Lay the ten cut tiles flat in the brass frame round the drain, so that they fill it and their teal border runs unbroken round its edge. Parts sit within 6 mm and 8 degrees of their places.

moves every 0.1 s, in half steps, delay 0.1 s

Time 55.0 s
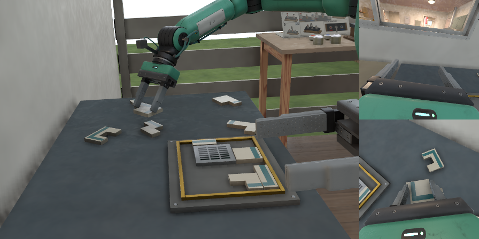C522 R478589497462579452421500561058e562523587 L523542332400508498498506600110e639607334

R596502434500464500500e505504504
R596504434500466500500e500504500
R598506433500466500500e495506496
R598506433499466498500e490506492
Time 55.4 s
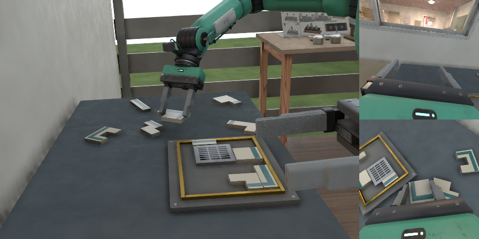C522 R498590483475579444408499540058e562523587 L523542332400508498498506600110e640606334

R597506436499466498500e484504486
R597506436500466500500
R594506435500466500500
R587506440500470500500
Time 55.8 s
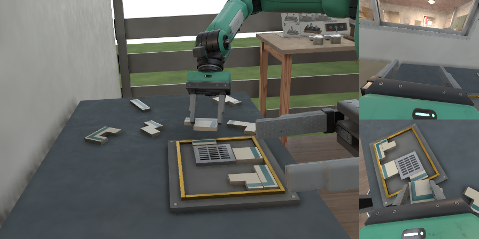C522 R519591469490579440401499515058e559525584 L523542332400508498498506600110e639607334

R578508448500474500500
R560514461500480500500
R543520474500486500500
R522516486499492498500
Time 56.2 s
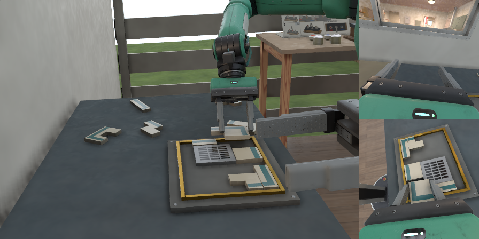C522 R532593460500579439400499499058e555527580 L523542331400508498498506600110e639607334

hold
hold
hold
hold
R502502499
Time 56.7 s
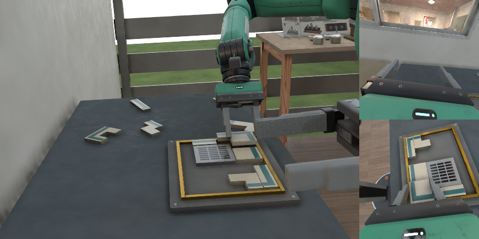C522 R535595458503579439400500496058e554528579 L523542332400508498498506600110e639607334

R502504499
R502506499
R501506502
R503506501e497496495
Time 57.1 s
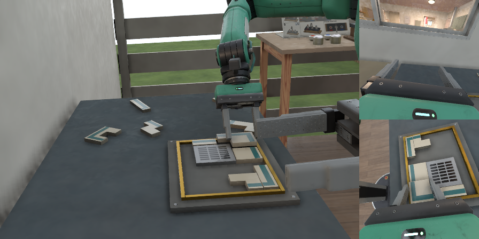C522 R535596458503579439400500496058e554528579 L523542332400508498498506600110e639607334

R499504498
R498504497
R499506498
R501508502
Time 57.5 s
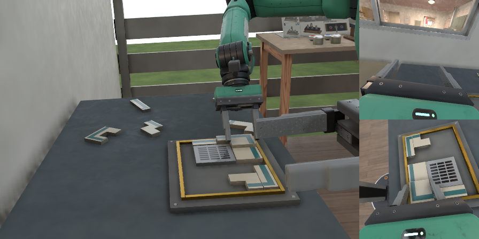C522 R535597458503579439400500496058e553528578 L522542332400508498498506600110e639607334

R503508501
R503508501
hold
hold
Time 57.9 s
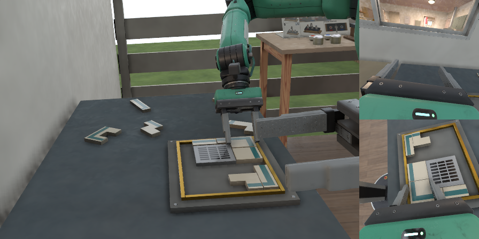C522 R535598458503579439400500496058e553529578 L523542332400508498498506600110e639607334

R501502502500500500527
hold
hold
hold
R500496500
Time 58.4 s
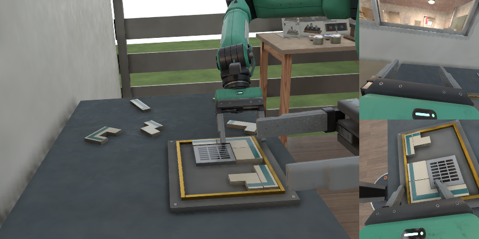C522 R535598458502579439400500496084e553529578 L523542332400508498498506600110e639607334

R502482499
R503468505500502500500
R504464526501508502500
R504470549503516501500
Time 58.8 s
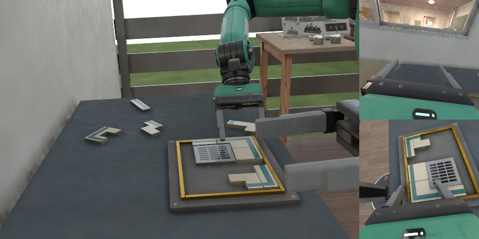C522 R535595458502579439400500496085e554528579 L522542331400508498498506600110e639607334

R503480571502524499500
R506490586502532499500e580482566
R506492597503536501500
R504492603503536501500
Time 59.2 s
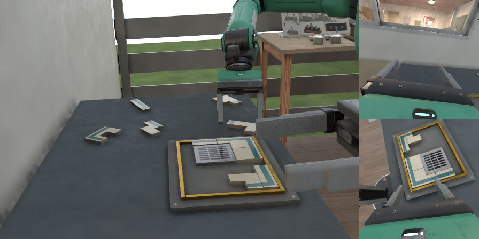C522 R535590472492580440401500513085e566524590 L523542332400508498498506600110e639607334

R505494607503536498500
R506496606503536498500
R505498605504536500500e615496542
R504500603503538501500e613496532
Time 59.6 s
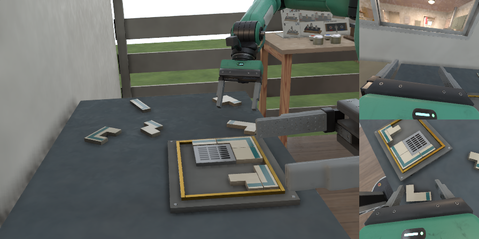C522 R535589495477581446408500539085e590523604 L523542332400508498498506600110e639607333

R503502604502538499500
R504506606503536498500
R505508605503536498500
R505512605503538498500
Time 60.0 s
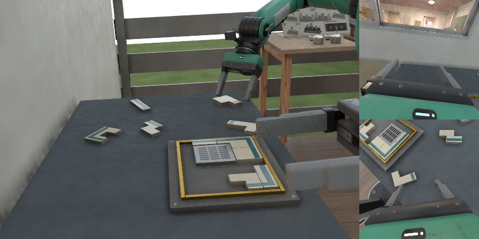C522 R536589517464582456422499563085e614523610 L523542332400507498498506600110e640606334

R504518606503538498500
R503522601502536499500
R502526592502532499500
R504528575501526497500e541504494
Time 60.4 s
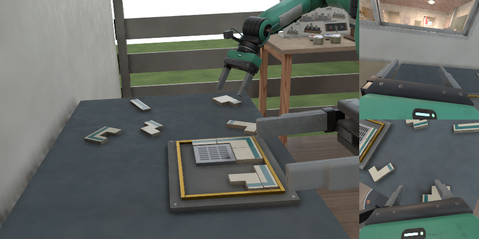C522 R536593542453583470445499583085e636523611 L523542332400507498498506600110e640606334

R502526553502518499500e526508493
R501520532502512499500
R499510514
hold
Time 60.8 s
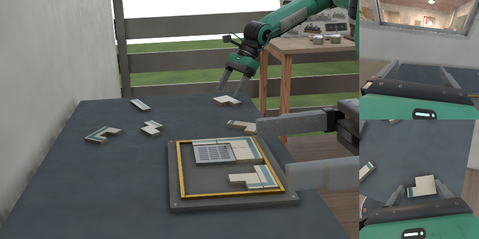C522 R536597552451584476455499589085e639524610 L523542332400508498498506600110e639607334

hold
hold
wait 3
R501502497
hold
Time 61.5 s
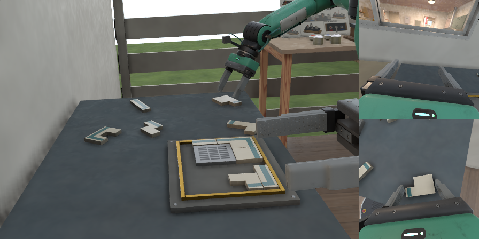C522 R536598552451584476455499589085e639524610 L523542332400508498498506600110e639607334

hold
hold
R503502501500500500520
R503506501
R502512499
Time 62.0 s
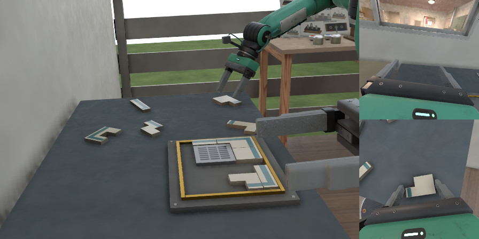C522 R536598552451584476455499589101e639524610 L523542332400508498498506600110e639607334

R502516499
R502518499
R502516499
hold
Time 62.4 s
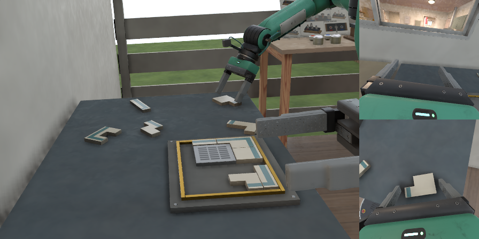C522 R536601552451584476455499589105e638524610 L523542332400508498498506600110e639607334

R500504500
hold
hold
R502500499500500500472
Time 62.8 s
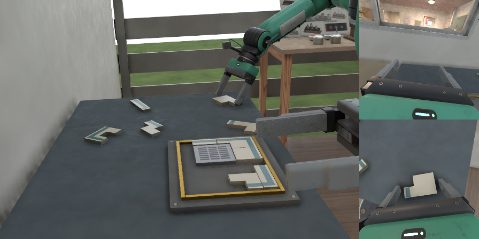C522 R536602552451584476455499589105e637524610 L523542332400508498498506600110e639607334

hold
hold
hold
R500498500
R500484500
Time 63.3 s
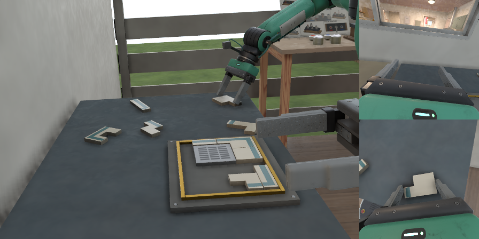C522 R536602552451584476455499589088e637524610 L523542332400508498498506600110e639607334

R501468497
R502458480500494500500
R500458458500488500500
R499464433501482502500
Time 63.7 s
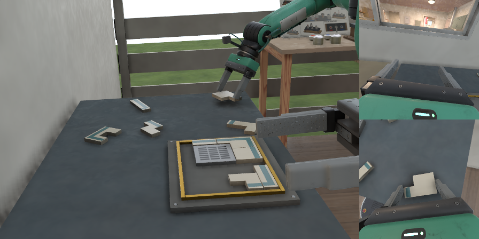C522 R536596551452584475454499589088e638524610 L523542332400507498498506600110e639607334

R497472415501476502500
R496482402500474500500
R495490393499472498500
R496494390500470500500e393496497
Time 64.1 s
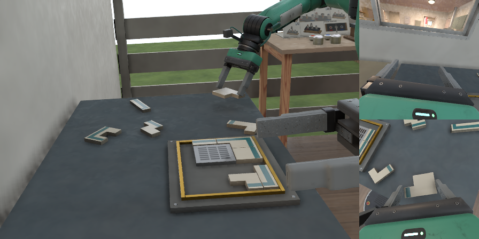C522 R535590531457584468438499579088e622524611 L523542332400508498498506600110e639607334

R497494392498468501500e390494490
R497496392498470501500e385492481
R497498392500470500500e380496473
R497498392500470500500e379496464
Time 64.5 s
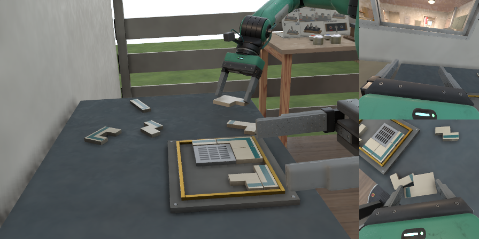C522 R535589510464584459424499565088e604523608 L523542332400508498498506600110e639606334

R497498392500470500500e379498455
R495500393498470501500e382498445
R497500392498470501500e384498437
R497502392500470500500e389500430
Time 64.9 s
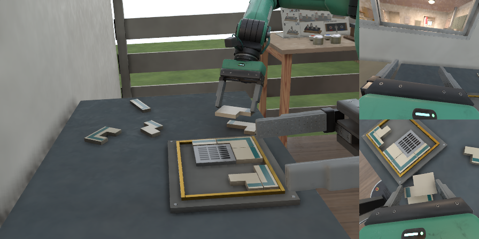C522 R534589487474584453412499547088e578522598 L523542332400508498498506600110e639607334

R496504394500470500500e396502423
R495504393500470500500e402502417
R495504393498470501500e411502412
R497506392498470501500e419504409
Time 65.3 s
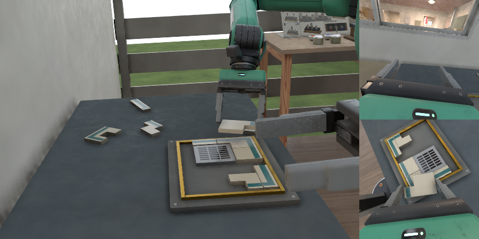C522 R533590461487584448403499523088e551522576 L522542332400508498498506600110e639607334

R496508394498472501500e427508404
R497510403500474500500e439508411
R498512419500478500500e453510419
R498516440498484501500e468510440
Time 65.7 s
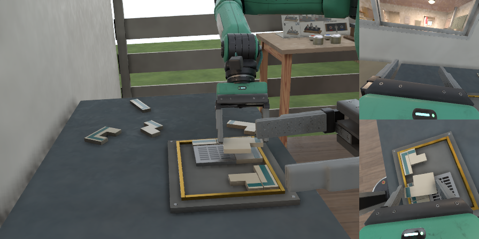C522 R532592439498584446400500503088e538524556 L523542331400508498498506600110e639606334

R500518462498490501500e482512462
R501512483498494501500e492510484
hold
hold
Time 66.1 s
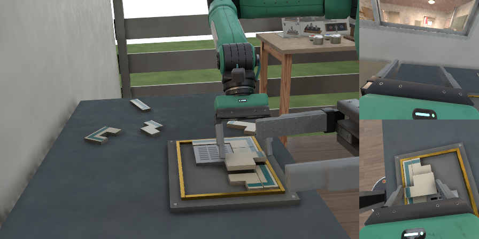C522 R532595431502584446400499496088e535526551 L523542331400508498498506600110e640606334

R501500502
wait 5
R501502502
R501508502
R501510502
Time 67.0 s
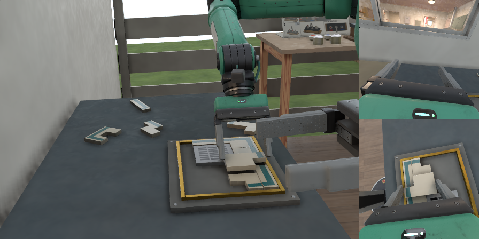C522 R532595432502584446400499496088e535526551 L523542331400508498498506600110e640606334

R502508499
R502506499
hold
R501504502
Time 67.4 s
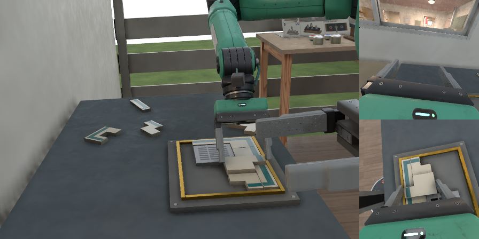C522 R532597431502584446400499496088e535527550 L523542331400508498498506600110e640606334

R504506502
R505510501
R505508501
R503508501
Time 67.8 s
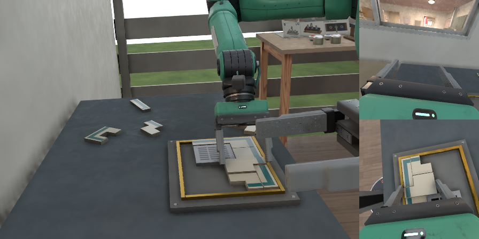C522 R532598432502584446400499496088e535528550 L523542331400508498498506600110e640606334

hold
R503502501
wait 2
R503502501500500500513
hold
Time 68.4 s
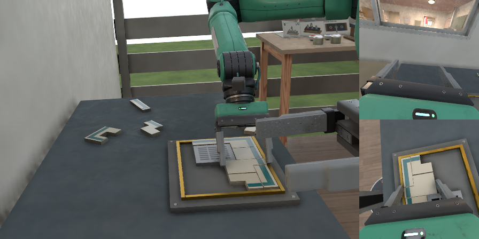C522 R532599432502584446400499496088e535529550 L523542331400508498498506600110e640606334

hold
hold
R503494501
R503480501
R495466508500498500500
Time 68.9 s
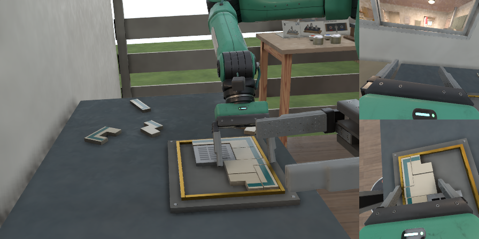C522 R533599432502584446400500496101e535529551 L523542331400508498498506600110e640606334

R483462522500494500500
R467466541498490501500
R454480559498486501500
R445488571498482501500
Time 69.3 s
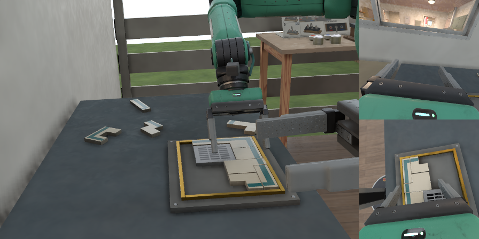C522 R529591436504584446400500492101e537525555 L523542331400508498498506600110e640606334

R437492581497478499500
R435492585497478499500
R433494586497478499500
R433498586497478499500
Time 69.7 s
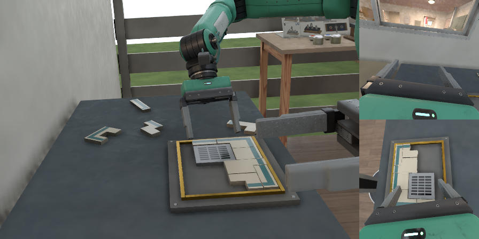C522 R515589452513583445403500477101e544528566 L523542332400508498498506600110e640606334

R433500586497478499500
R434502587498478501500e508508509
R435506585498476501500e499504498
R433512583498476501500
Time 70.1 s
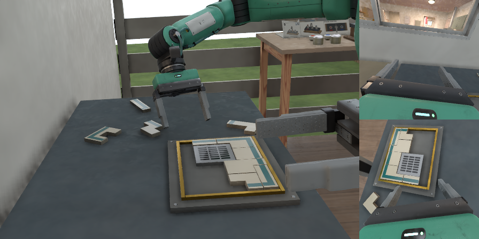C522 R501589471522582447408500462101e547531570 L523542332400508498498506600110e640606334

R433518586499478498500
R437522581499480498500
R443526572500482500500
R454528559500484500500
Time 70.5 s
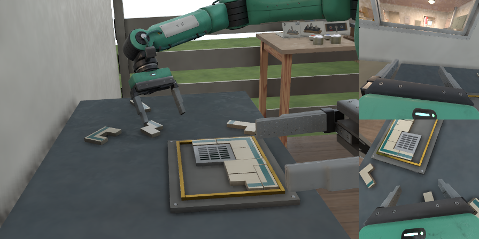C522 R485592490533580450416500446101e544535565 L523542332400508498498506600110e639606334

R468528543500488500500
R482522525
R492512510501498502500
hold
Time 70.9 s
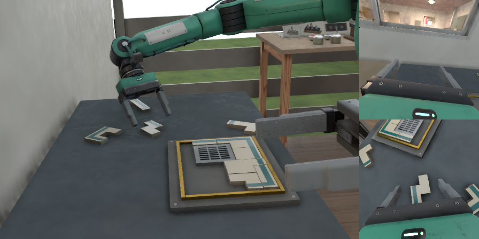C522 R478597498537579452420500440101e542537561 L522542332400508498498506600110e640606334

hold
R503500501
R503504501500500500474
R504514500
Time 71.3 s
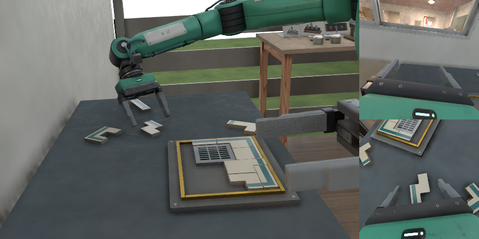C522 R478597498536580452420500440101e542537561 L523542332400508498498506600110e640606334

R506522499
R504522500
R503514501
R503506501
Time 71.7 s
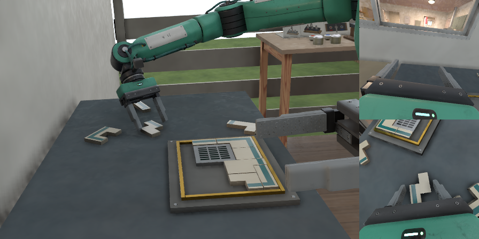C522 R479601498537580452420500440075e542539561 L523542332400508498498506600110e640606334

hold
hold
hold
R502500499501500502472
hold
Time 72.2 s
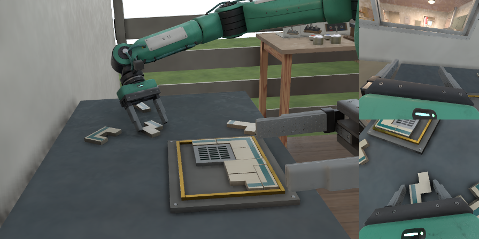C522 R479602498536580452420500440075e542539561 L523542332400508498498506600110e640606334

hold
R501500502
R501494502
R503478501
R504462495500502500500
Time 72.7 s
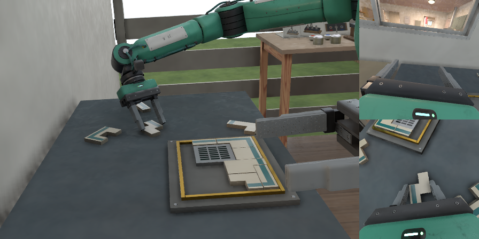C522 R479601498536580452420500440058e542538561 L523542332400508498498506600110e640606334

R506454487499510498500e507476515
R510460475499518498500e510478520
R517472466500526500500e518484529
R522482459500532500500e523490533
